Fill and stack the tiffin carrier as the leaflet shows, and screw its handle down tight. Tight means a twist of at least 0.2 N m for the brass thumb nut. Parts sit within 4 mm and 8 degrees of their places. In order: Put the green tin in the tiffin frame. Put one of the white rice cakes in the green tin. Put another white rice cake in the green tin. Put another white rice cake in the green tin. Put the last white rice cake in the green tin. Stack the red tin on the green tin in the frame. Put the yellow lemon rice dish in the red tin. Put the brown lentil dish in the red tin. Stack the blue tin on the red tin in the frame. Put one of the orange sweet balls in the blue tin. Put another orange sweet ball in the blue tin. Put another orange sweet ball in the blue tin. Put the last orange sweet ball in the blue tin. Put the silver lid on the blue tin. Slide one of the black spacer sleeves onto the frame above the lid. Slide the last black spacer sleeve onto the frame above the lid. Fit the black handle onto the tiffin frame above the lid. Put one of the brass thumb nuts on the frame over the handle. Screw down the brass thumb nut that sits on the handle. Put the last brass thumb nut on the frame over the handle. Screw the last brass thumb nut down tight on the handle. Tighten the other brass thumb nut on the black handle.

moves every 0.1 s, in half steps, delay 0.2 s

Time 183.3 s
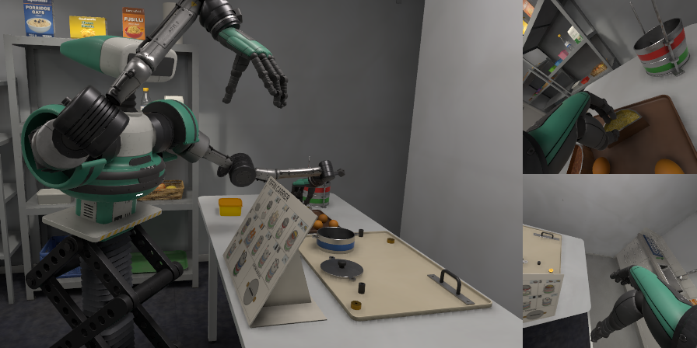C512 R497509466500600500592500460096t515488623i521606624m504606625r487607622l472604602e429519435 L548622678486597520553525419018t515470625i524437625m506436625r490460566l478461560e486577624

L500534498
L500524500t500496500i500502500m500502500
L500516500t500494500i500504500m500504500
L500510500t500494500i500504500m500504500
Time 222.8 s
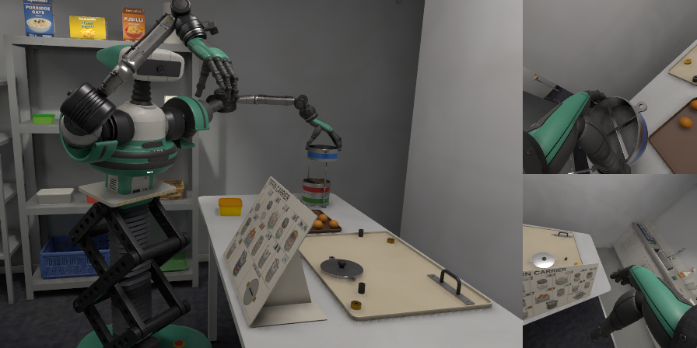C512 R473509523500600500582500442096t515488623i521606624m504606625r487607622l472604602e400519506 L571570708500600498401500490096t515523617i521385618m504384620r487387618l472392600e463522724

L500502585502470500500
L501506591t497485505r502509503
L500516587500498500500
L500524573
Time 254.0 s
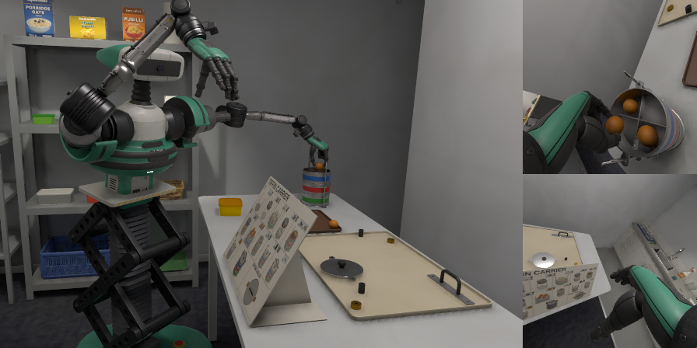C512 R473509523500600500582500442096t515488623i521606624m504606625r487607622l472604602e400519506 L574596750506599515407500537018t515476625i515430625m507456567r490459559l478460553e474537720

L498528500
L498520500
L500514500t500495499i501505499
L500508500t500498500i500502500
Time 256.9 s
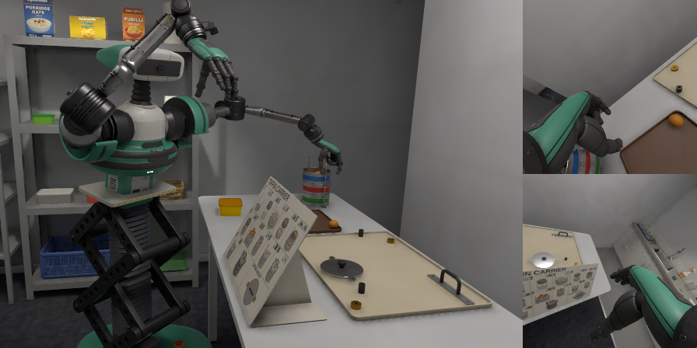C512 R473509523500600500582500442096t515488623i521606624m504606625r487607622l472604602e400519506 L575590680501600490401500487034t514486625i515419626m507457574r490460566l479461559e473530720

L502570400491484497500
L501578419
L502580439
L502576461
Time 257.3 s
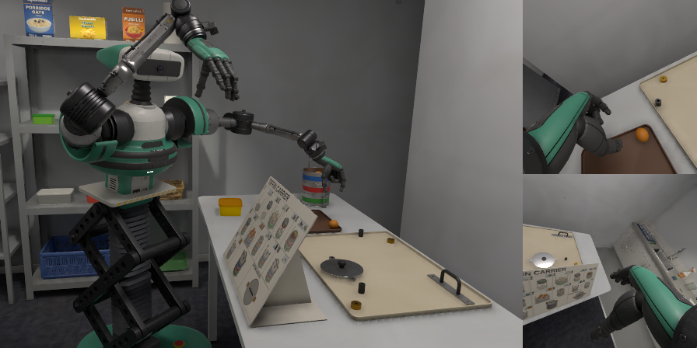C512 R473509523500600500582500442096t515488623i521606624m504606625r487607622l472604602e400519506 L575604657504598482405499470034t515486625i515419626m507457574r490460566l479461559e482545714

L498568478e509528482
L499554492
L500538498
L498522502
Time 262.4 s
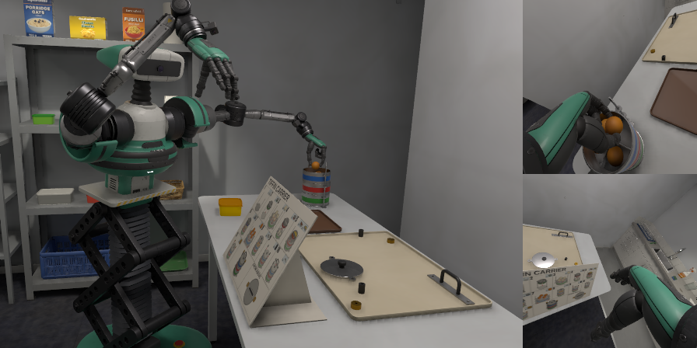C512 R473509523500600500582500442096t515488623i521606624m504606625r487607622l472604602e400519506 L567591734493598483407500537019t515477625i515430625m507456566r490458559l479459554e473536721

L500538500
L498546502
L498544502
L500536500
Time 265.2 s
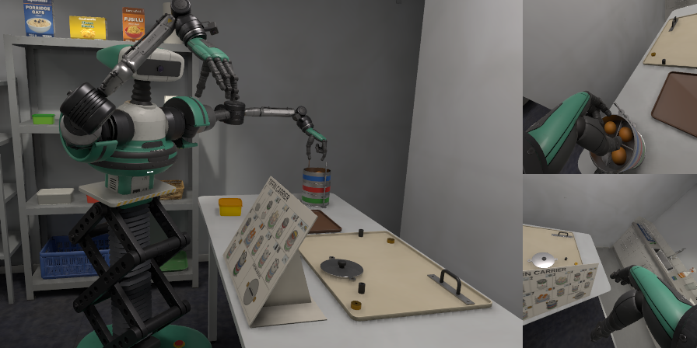C512 R473509523500600500582500442096t515488623i521606624m504606625r487607622l472604602e400519506 L568583734493598483407500537028t515483625i515424625m506456574r490460565l478461559e473535721

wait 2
Lt500503500i501496501m499500504
Lt500512502i503488502m499498521
Lt500522501i503479501m498477542
Lt500524498i506479499m500445543
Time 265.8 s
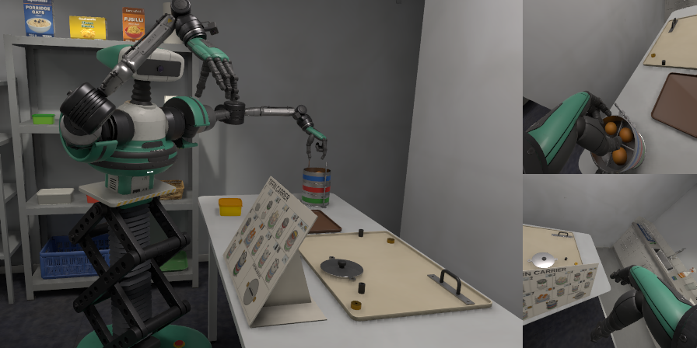C512 R473509523500600500582500442096t515488623i521606624m504606625r487607622l472604602e400519506 L568583734493598483407500537028t515483625i515423625m506457575r490460566l479461559e473535721

Lt500517496i506485497m501448526
Lt500509498i505492498m502465508
Lm501484500
hold
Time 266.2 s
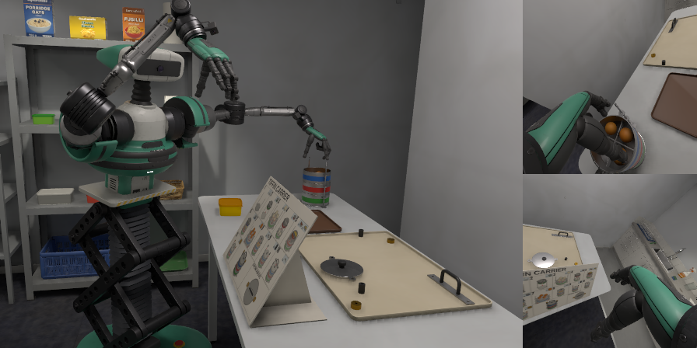C512 R473509523500600500582500442096t515488623i521606624m504606625r487607622l472604602e400519506 L568583734493598483407500537090t515509624i521399626m505410625r490460566l479461559e473535721

hold
hold
hold
hold
hold
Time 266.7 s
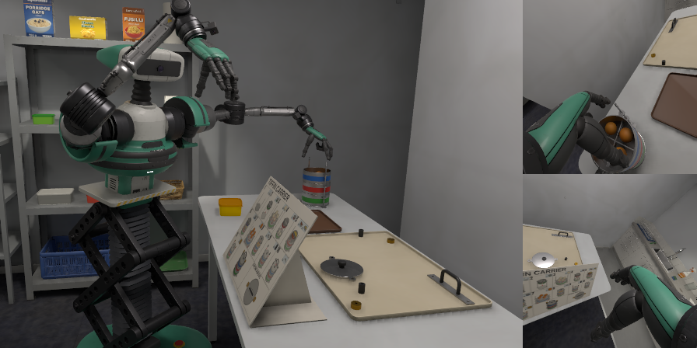C512 R473509523500600500582500442096t515488623i521606624m504606625r487607622l472604602e400519506 L568583734493598483407500537096t515512623i524395624m506394625r490460566l479461559e473535721

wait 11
L500486474
L501476447
L499480419
L499494397t500492502i500503501m500503500
L498506381t500486502i500508501m500509500
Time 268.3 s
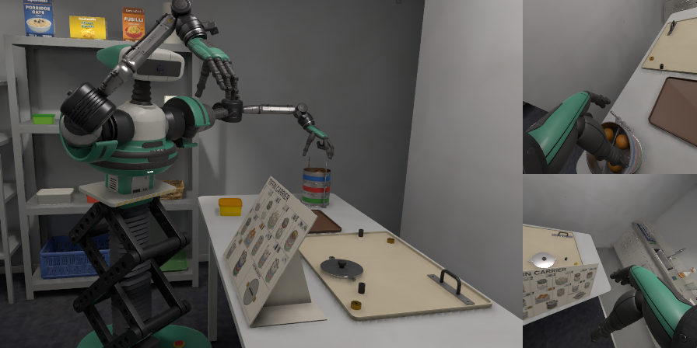C512 R473509523500600500582500442096t515488623i521606624m504606625r487607622l472604602e400519506 L568580727493598483407500537096t515512623i524394624m506394625r490460566l479461559e470532723

L499512374500502500500t500484501i500512501m500512500
L499516372504502497500t500488500i500511500m500512500
L499520374506502497500t500490500i500510500m500512500
L499520374506504497500t500488500i500510500m500512500
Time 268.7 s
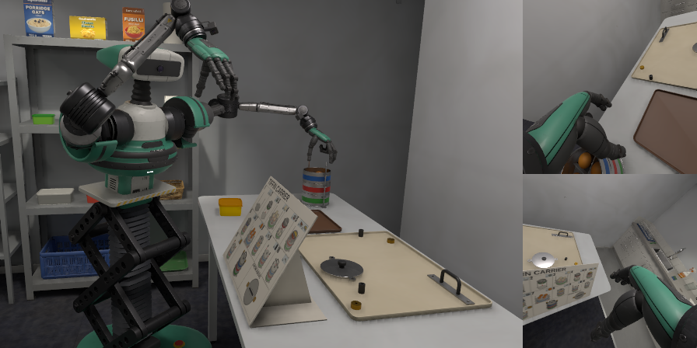C512 R473509523500600500582500442096t515488623i521606624m504606625r487607622l472604602e400519506 L567581701493598484407500538077t515497625i523406626m506405625r490460566l479461559e465528724

L499520374504504497500t500492500i500510500m500512500
L499522374504502497500i500510500m500510500
L499524374504502497500t500497500i500504500m500505500
L499524374i500505500m500503500
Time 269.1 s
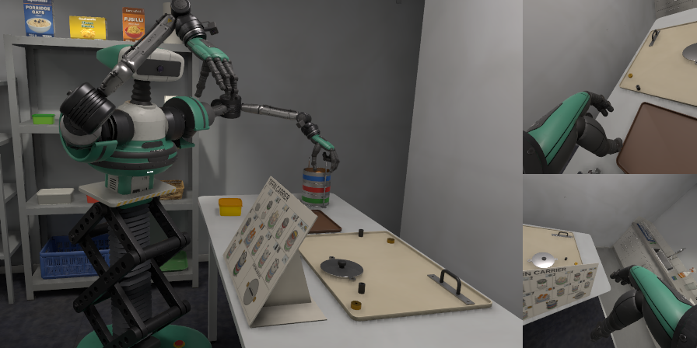C512 R473509523500600500582500442096t515488623i521606624m504606625r487607622l472604602e400519506 L567586674495599488408500540051t515485625i523418626m506420625r490460566l479461559e469528723

L500526376502502498500t500501500i500501500m501500500
L500526376504502497500t500497499i500504499m500503499r500500499l500500499
L500526376t500498500i500501500m500501500r500500501l500500501
L500526376504500497500t500496500i500503500m500501500r500499500l500499500
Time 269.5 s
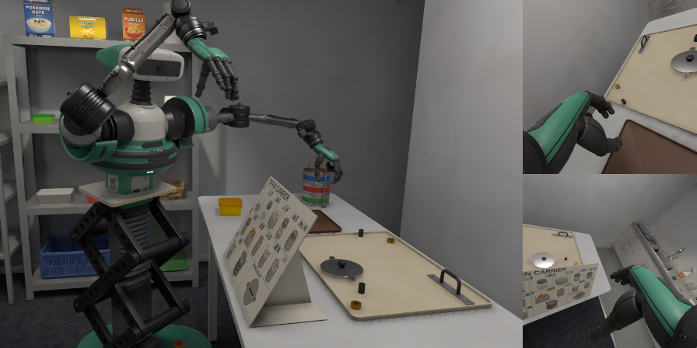C512 R473509523500600500582500442096t515488623i521606624m504606625r487607622l472604602e400519506 L566591647495599490409500541046t515484625i523424626m507424625r490460566l479461559e478538717

L500526376504502497500t500499500i500499500m500499500r500500501l500500501e552568424
L500528376504502497500i500499500e549558415
L500528376504502497500t500501500i500499500e543550408
L500530376506502497500
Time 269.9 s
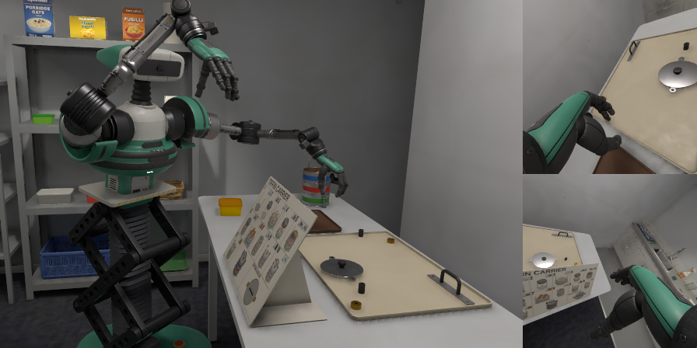C512 R473509523500600500582500442096t515488623i521606624m504606625r487607622l472604602e400519506 L566597621496600492409500542041t515481624i523425625m506425625r490460566l478461560e490554703

L500532376506502497500
L498534377505504495500
L498534377505504495500
L498536381
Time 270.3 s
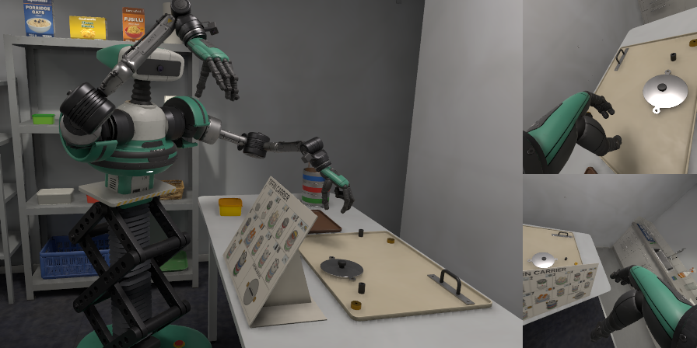C512 R473509523500600500582500442096t515488623i521606624m504606625r487607622l472604602e400519506 L566603594497600496410499544042t515481624i523425626m506424625r490460566l478461560e498564682

L499540385
L501542394
L501540409
L500542429
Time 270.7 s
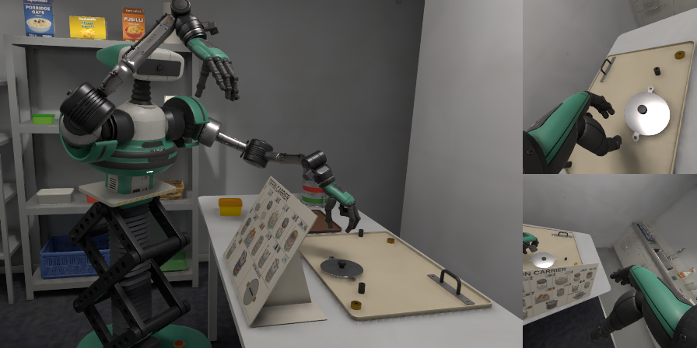C512 R473509523500600500582500442096t515488623i521606624m504606625r487607622l472604602e400519506 L565611569499600498411499545042t515481624i523425626m506424625r490460566l478461560e500568657

L499542447
L499542472
L503536491
L502522502
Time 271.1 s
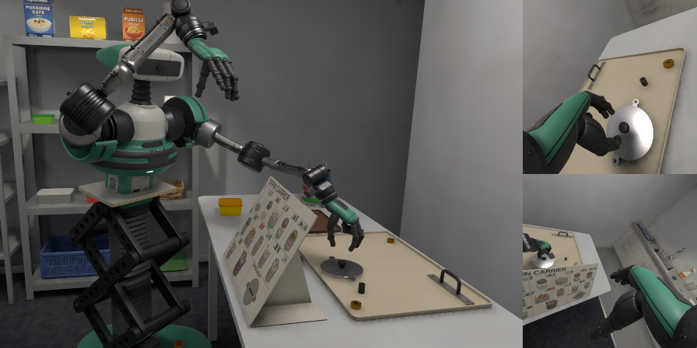C512 R473509523500600500582500442096t515488623i521606624m504606625r487607622l472604602e400519506 L565620553499600499411500545042t515481624i523425626m506424625r490460566l478461560e496569637

L500508502
hold
hold
L500518502
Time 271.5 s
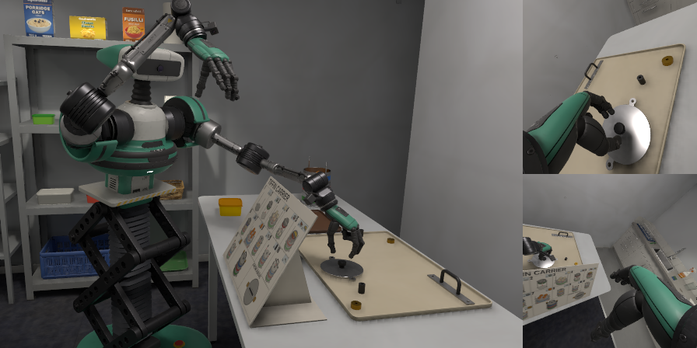C512 R473509523500600500582500442096t515488623i521606624m504606625r487607622l472604602e400519506 L565623554499600498411500545042t515481624i523425626m506424625r490460566l478461560e496569637

L500534502t500497500i500503500m500502501e497504496
L500536502t500495500i500505500m500504501
L500524502i500505500m500505500
L498518502t500496500i500505500m500506500
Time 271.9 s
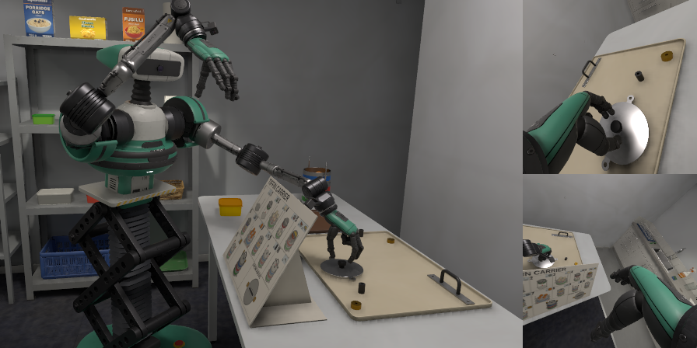C512 R473509523500600500582500442096t515488623i521606624m504606625r487607622l472604602e400519506 L565628554499600498411500545039t515480624i523426626m506425625r490460566l478461560e495570636

L500510500t500496500i500505500m500506500
Lt500496500i500505500m500505500
Lt500496500i500505500m500506500
Lt500496500i500506500m500506500
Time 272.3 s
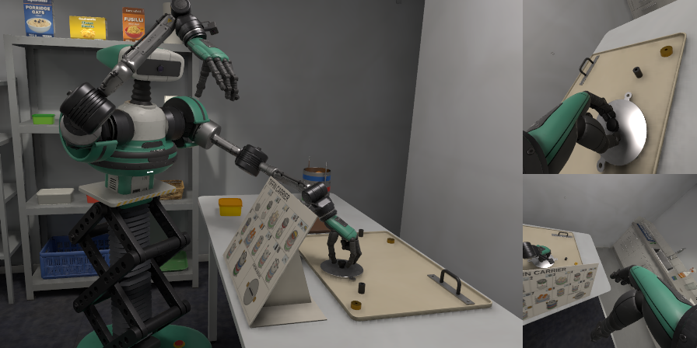C512 R473509523500600500582500442096t515488623i521606624m504606625r487607622l472604602e400519506 L565632554499600498411500545025t515474624i523434626m506434626r490460566l478461560e495571635

Lt500496500i500506500m500501500
Lt500497499i500502499m500502499
Lt501488497i499505498m500506497r500500497l501500498
Lt501485495i499507497m500508496l501500497
Lr500500497
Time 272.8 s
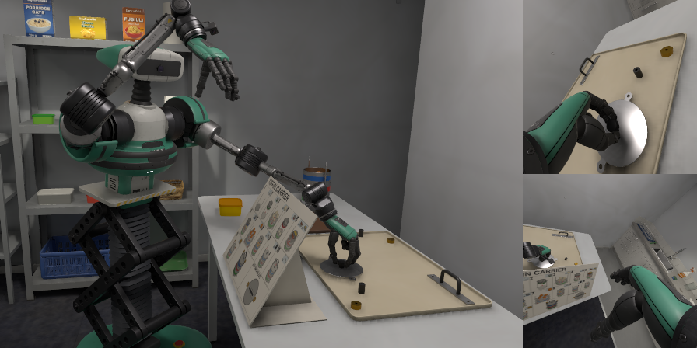C512 R473509523500600500582500442096t515488623i521606624m504606625r487607622l472604602e400519506 L565632554499600498411500545020t515472624i524437626m506436626r490460566l478461560e495571635

L500494502t501485496i499508498m499508497r500500497l501500497
L501470504r500500497
L500440510r500500497l501500498
L502420534t501484495i498508497m500508497r500500497l500500498
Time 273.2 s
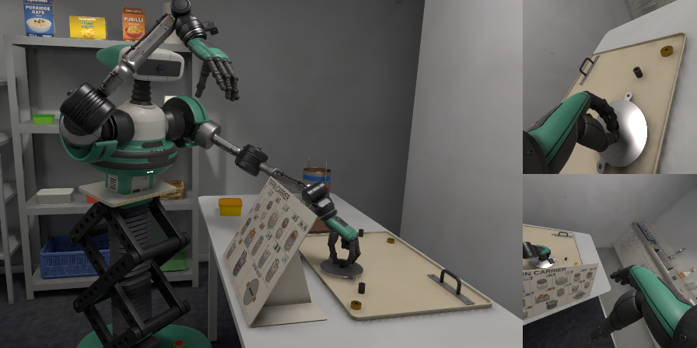C512 R473509523500600500582500442096t515488623i521606624m504606625r487607622l472604602e400519506 L565631554499600498411500545018t515471624i524438625m506437625r490460562l479461556e495571635

L502416562l500500498
L505420588t502482495i498509497m500509497r500499497l500499498
L505428603t502480494i498510497m500510496l500499498e518482605
L507438612t502479493i498511497
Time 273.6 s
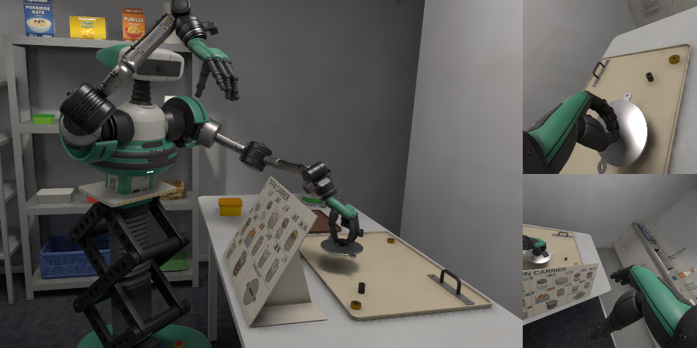C512 R473509523500600500582500443096t515488623i521606624m504606625r487607622l472604602e400519506 L566615563500600498411501545018t515470624i524438625m506437625r490460559l479461553e499569646

L505444617r500499499l500499499
L506452621500498502500
L506454623500494502500
L506458623500494502500r499499499l500499499
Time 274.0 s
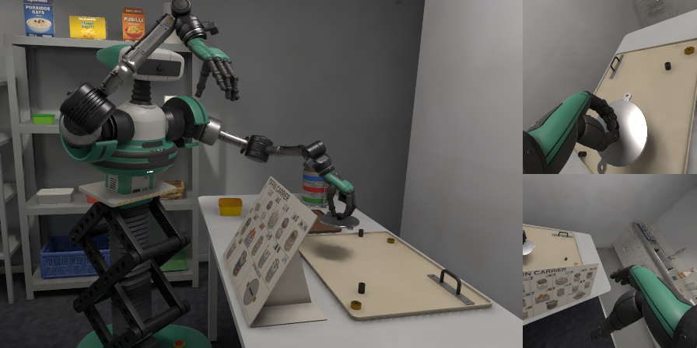C512 R473509523500600500582500443096t515488623i521606624m504606625r487607622l472604602e400519506 L567602587500600498411501545018t515470624i523438626m506437625r490459557l479459552e501566669

L506460623500494502500
L507464625
L507464625500496502500
L505466625500496502500
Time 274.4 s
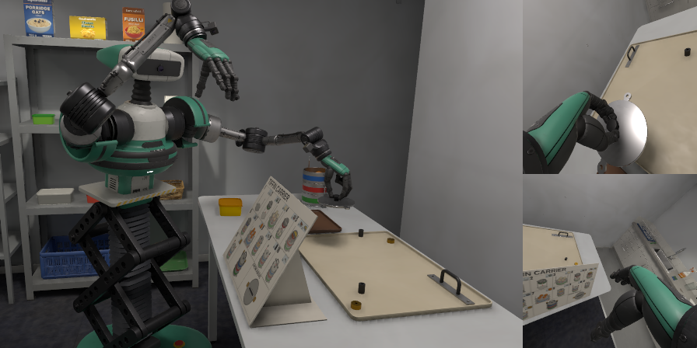C512 R473509523500600500582500443096t515488623i521606624m504606625r487607622l472604602e400519506 L569593616500600498409501541018t515470624i523438626m506437625r490458556l478458551e495558694

L505468625500496502500
L507470625500496502500
L507470625500496500500
L507468625500496500500
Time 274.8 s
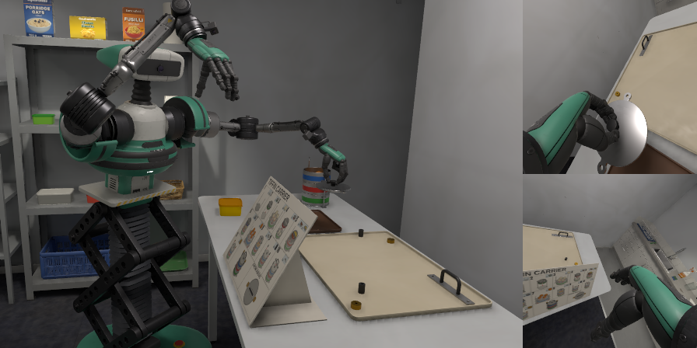C512 R473509523500600500582500443096t515488623i521606624m504606625r487607622l472604602e400519506 L570587640499600498408500538018t515470624i523438626m506437625r490458556l478458551e488550707

L505470625
L504472623500496500500e458450529
L507472625500494500500
L507472625500494500500
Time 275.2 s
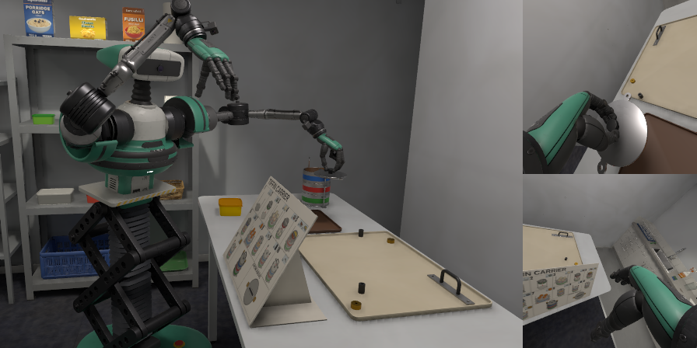C512 R473509523500600500582500443096t515488623i521606624m504606625r487607622l472604602e400519506 L572582666499600498407500536018t515470624i523438626m506437625r490458556l478458551e477535718

L505474625502494502500
L505476625502494502500
L505476625500494500500
L507478625500496500500
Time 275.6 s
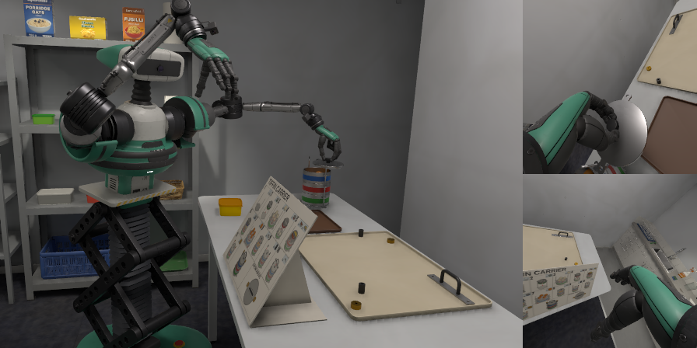C512 R473509523500600500582500442096t515488623i521606624m504606625r487607622l472604602e400519506 L574576693499600498405500532018t515470624i523438626m506437625r490458556l478458551e470529722

L506480621
L504486611500498500500
L505488603t501480493i498512496r500499500
L504494586
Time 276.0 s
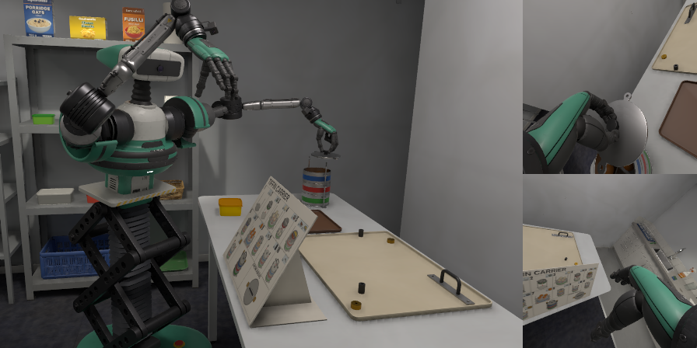C512 R473509523500600500582500442096t515488623i521606624m504606625r487607622l472604602e400519506 L576572722499600498404500529018t515470624i523438626m506437625r490458556l478458551e470530722

L504502570
L500512551
L499516533
L501510516
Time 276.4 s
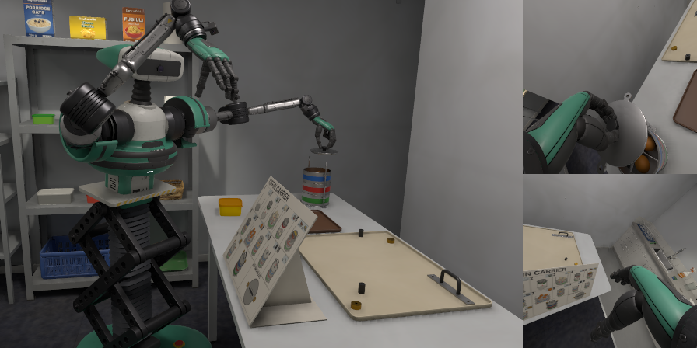C512 R473509523500600500582500442096t515488623i521606624m504606625r487607622l472604602e400519506 L577572737500600497404500529018t515470624i523438626m506437625r490457556l478458551e476535719

hold
hold
L500496500
hold
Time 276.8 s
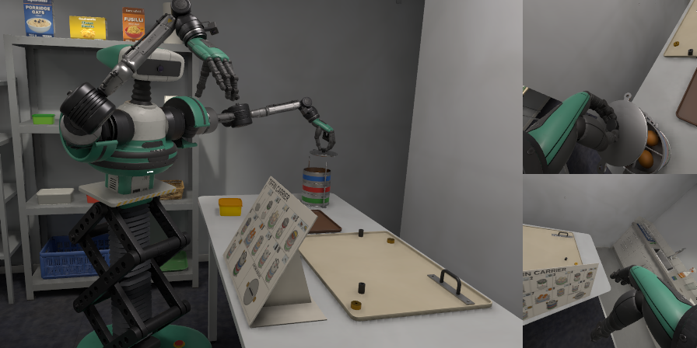C512 R473509523500600500582500442096t515488623i521606624m504606625r487607622l472604602e400519506 L577574740500600498404500529018t515470624i523438626m506437625r490457556l478458551e480537716

hold
L484510503498504500500
L469522507496508499500
L467524510
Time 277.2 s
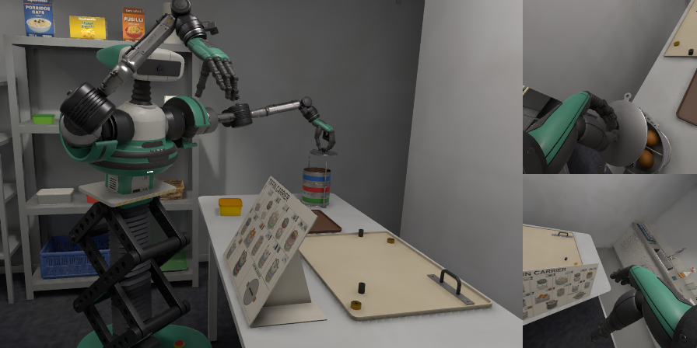C512 R473509523500600500582500442096t515488623i521606624m504606625r487607622l472604602e400519506 L577574740500600498404500529018t515470624i523438626m506437625r490457556l478458551e480538716

L477522508498502500500
L488514504
hold
hold
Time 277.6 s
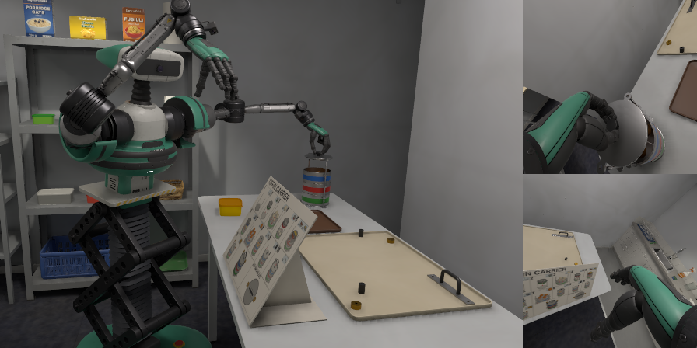C512 R473509523500600500582500442096t515488623i521606624m504606625r487607622l472604602e400519506 L571579742500600496405501532018t515470624i523438626m506437625r490457556l478458551e473533721

hold
hold
hold
L498502498
L496506499500500498500
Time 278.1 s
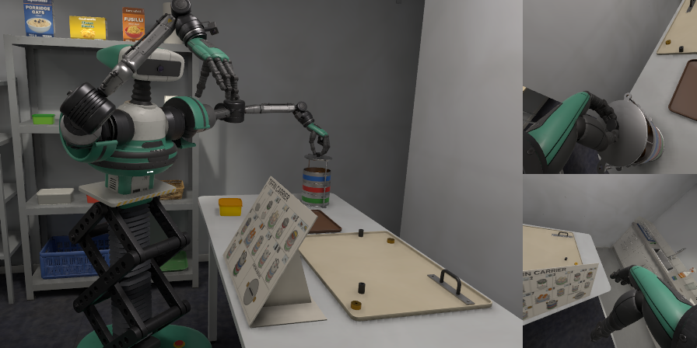C512 R473509523500600500582500442096t515488623i521606624m504606625r487607622l472604602e400519506 L571580742499600496405501532018t515470624i523438626m506437625r490457556l478458551e473533721

L496508501
L498510500
L500510498
L500508498
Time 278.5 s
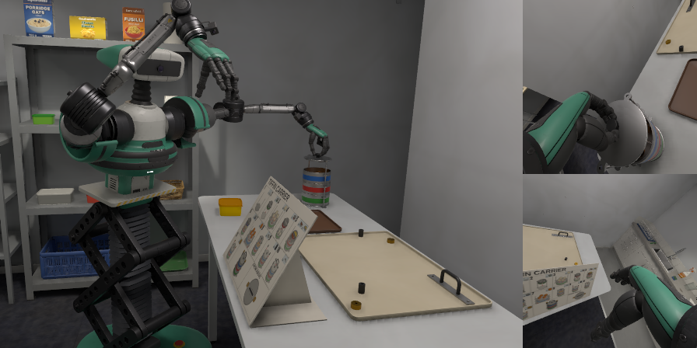C512 R473509523500600500582500442096t515488623i521606624m504606625r487607622l472604602e400519506 L570581742500600496405501532018t515470624i523438626m506437625r490457556l478458551e471532722

L500504500
hold
hold
hold
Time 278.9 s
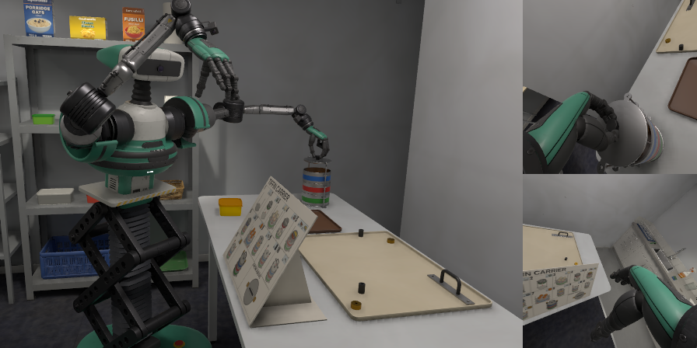C512 R473509523500600500582500442096t515488623i521606624m504606625r487607622l472604602e400519506 L571583742500600496405502532018t515470624i523438626m506437625r490457556l478458551e471532722

L498520498
L498540498
L500544500
L500534500
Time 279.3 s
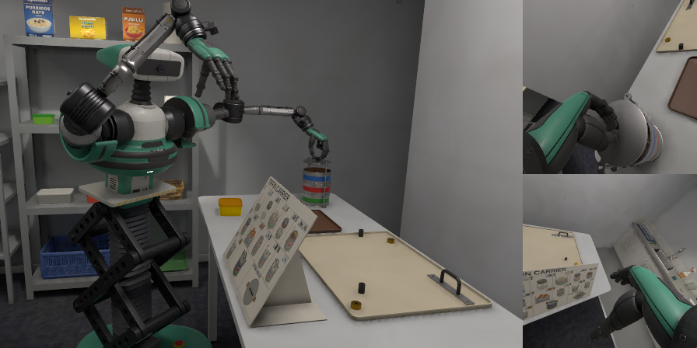C512 R473509523500600500582500442096t515488623i521606624m504606625r487607622l472604602e400519506 L570586742500600496405501532018t515470624i523438626m506437625r490457556l478458551e471533722

L500526500
L498518500t500485496i499509497m500507498
L498508500t500495499i500503499m500503499
Lt500501500i500499500m500499500
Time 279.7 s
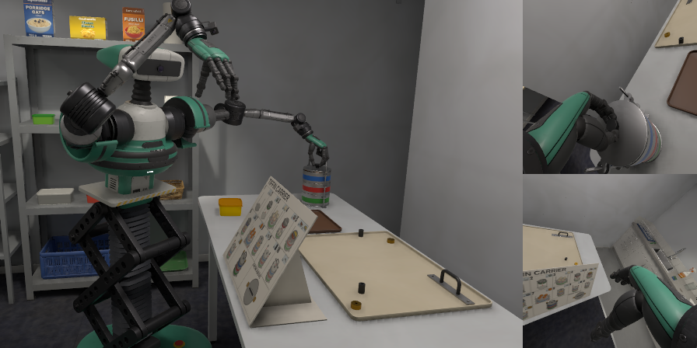C512 R473509523500600500582500442096t515488623i521606624m504606625r487607622l472604602e400519506 L571593742500600496405501532018t515470624i523438626m506437625r490457556l478458551e472534722

L500498500t500501500i499498500m500499500
Lt500501500i499498500m500498500
Lt500502500i500498500m500498500
Lt500505500i500493500m500494500r500501501l500501501
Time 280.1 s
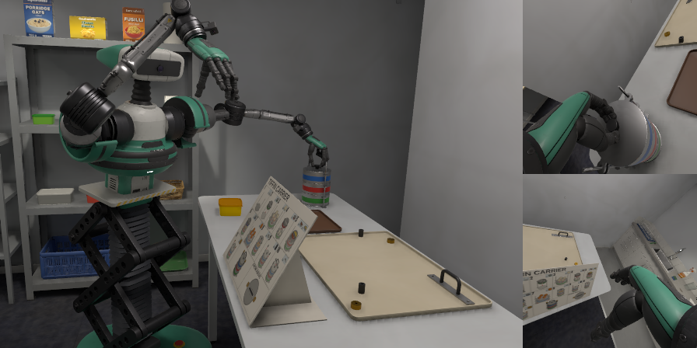C512 R473509523500600500582500442096t515488623i521606624m504606625r487607622l472604602e400519506 L570594742500600496405502532022t515473624i523436626m506436626r490457556l478458551e472535722

Lt500507500i500492500m500493500r500502504
Lt500504500r500501504l500501504
Lr500501507l501501503
L500494500l501501506
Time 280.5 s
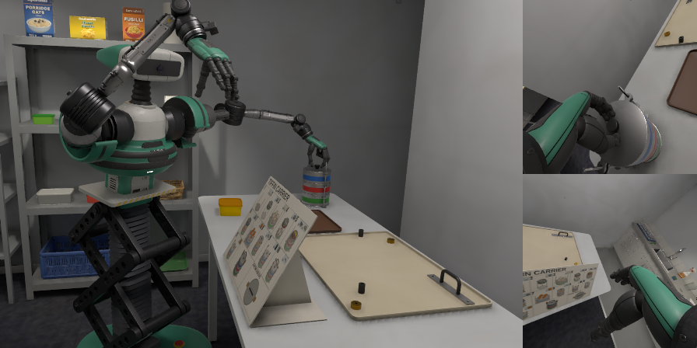C512 R473509523500600500582500442096t515488623i521606624m504606625r487607622l472604602e400519506 L570594742500600496405502532034t515478624i523429626m506429626r490459559l478459552e472535722

L500472500r500501505
L500444498r500500502l500501504
L502424488r500500501l500500502
L507420470t500499500i500502500m500501500
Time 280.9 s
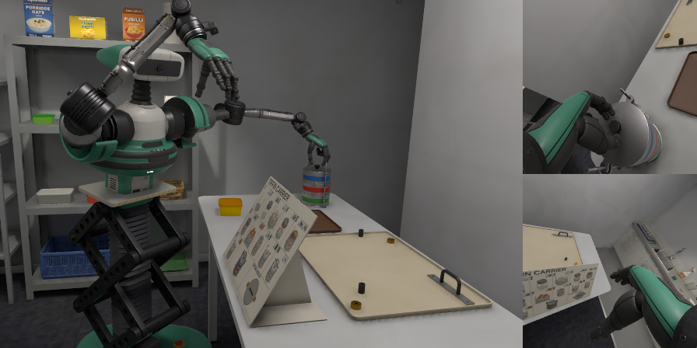C512 R473509523500600500582500442096t515488623i521606624m504606625r487607622l472604602e400519506 L571590742500600496405501532036t515479624i523427626m506428626r490460565l479461558e472534722

L515452435500498500500t500495499i500504499m500503499l501500500
L526492400500496500500t500498500i500502500m500502500
L531520383500490500500
L531528383500486500500
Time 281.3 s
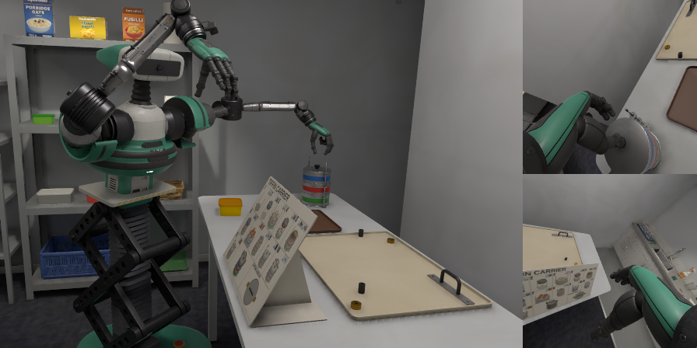C512 R473509523500600500582500442096t515488623i521606624m504606625r487607622l472604602e400519506 L573578731500600496405502531031t515476624i523430625m506430625r490460566l479461559e470530722

L529534384500486500500
L527536384500486500500
L528538386500486500500
L530540388500488500500
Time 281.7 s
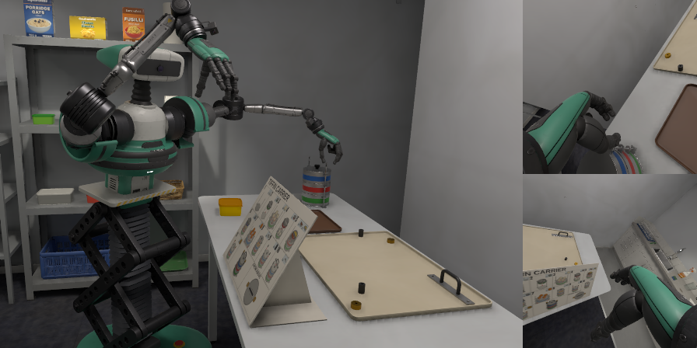C512 R473509523500600500582500442096t515488623i521606624m504606625r487607622l472604602e400519506 L579584706500600497402501522032t515477624i523430626m506430626r490460566l479461559e471529721

L530542388502488500500
L528544388502488500500
L528544388500488498500
L528544390500486498500
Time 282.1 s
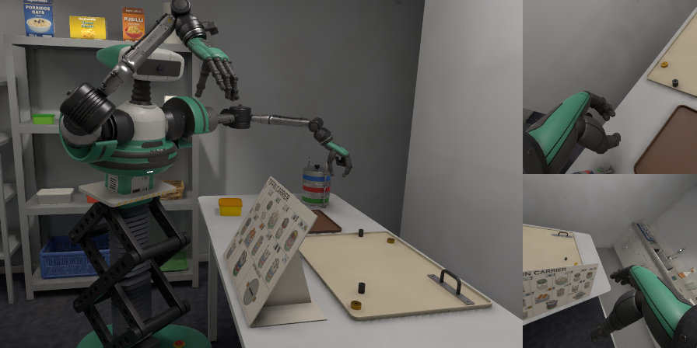C512 R473509523500600500582500442096t515488623i521606624m504606625r487607622l472604602e400519506 L585594679499600497401500512032t515477624i523430626m506430626r490460566l479461559e482543714

L528546390502484500500
L528548390502484500500
L529552392502486500500
L526554398502488500500
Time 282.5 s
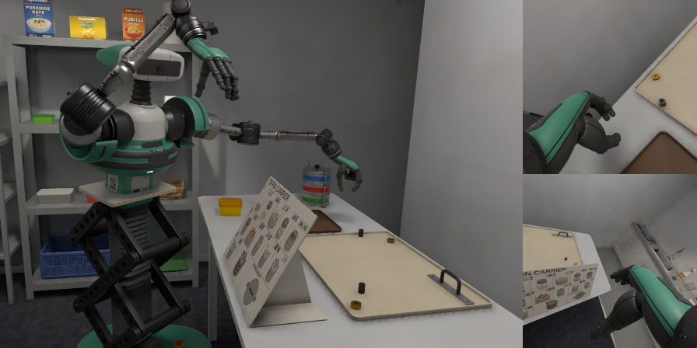C512 R473509523500600500582500442096t515488623i521606624m504606625r487607622l472604602e400519506 L591603658499600497400499503032t515477624i523430626m506430626r490460566l479461559e490555703

L523554409
L519552422
L514550441
L509548460
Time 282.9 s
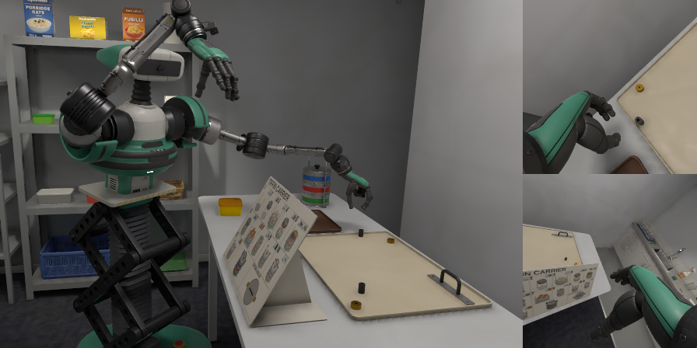C512 R473509523500600500582500442096t515488623i521606624m504606625r487607622l472604602e400519506 L596614637499600498400499496032t515477624i523430626m506430626r490460566l479461559e498565684

L505544481
L503536493
L500522500
hold
